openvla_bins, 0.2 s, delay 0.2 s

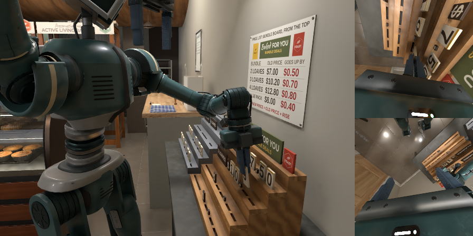R -52 -168 508, 0 98 22, 42 -20 89, 110. L 198 150 673, 15 98 11, 99 -16 6, 5. Base. Camera 1288, 0 -98 -22

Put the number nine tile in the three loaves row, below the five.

128 128 128 128 128 128 255 128 129 128 128 128 128 0 128 128 128
